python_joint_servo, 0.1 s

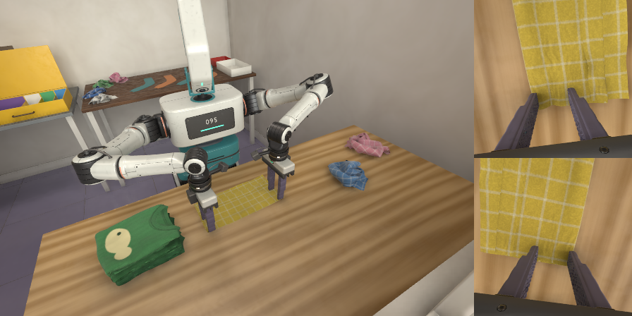R joints 101 37 -93 104 -81 91 -27, 439 -143 818, 0 0 -100, 100 7 0, 48. L joints 117 35 -112 108 -71 78 -19, 421 138 816, 0 0 -100, -100 -7 0, 48. Torso joints 195. Base. Camera 960 -233 1450, -75 31 -59, 42 91 -6
right.servo_j([1.757, 0.644, -1.621, 1.822, -1.412, 1.597, -0.464])
right.gripper.move(0.048)
left.servo_j([2.039, 0.610, -1.962, 1.893, -1.234, 1.353, -0.333])
left.gripper.move(0.048)
torso.move(0.195)
base.move(0.000, 0.000, 0.000)

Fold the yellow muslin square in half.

right.servo_j([1.747, 0.646, -1.626, 1.824, -1.422, 1.588, -0.464])
left.servo_j([2.031, 0.609, -1.966, 1.895, -1.245, 1.344, -0.331])
